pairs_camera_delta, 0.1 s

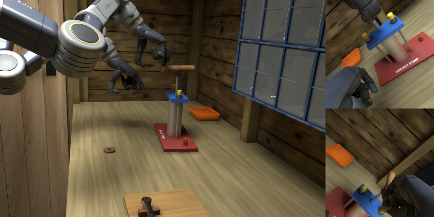R -29 -136 938, 5 95 30, 93 -16 32, 35, tips 15 12 112, 15 81 113, 6 44 74, -10 41 65, -21 39 59. L -131 -46 1020, -8 96 27, -97 -1 -26, 27, tips 16 -18 106, 16 -75 107, 6 -43 74, -10 -40 66, -22 -39 59. Base. Camera 377, 5 -96 -27

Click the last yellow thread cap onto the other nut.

R: position x=+9 y=+10 z=-21 rotation rx=+0.0 ry=-0.2 rz=+0.1 thumb thumb_x=+0 thumb_y=+0 thumb_z=+0 index index_x=+0 index_y=+0 index_z=-1 middle middle_x=+0 middle_y=+0 middle_z=+0 ring ring_x=+0 ring_y=+0 ring_z=+1 little little_x=+1 little_y=+0 little_z=-1 | L: position x=+0 y=+0 z=-1 rotation rx=+0.1 ry=+0.0 rz=+0.0 grip=+1 thumb thumb_x=+0 thumb_y=+0 thumb_z=+0 index index_x=+0 index_y=+0 index_z=+0 middle middle_x=+0 middle_y=+0 middle_z=+0 ring ring_x=+0 ring_y=+0 ring_z=+0 little little_x=+0 little_y=+0 little_z=+0 | base forward=+0 left=+0 turn_left=+0.0
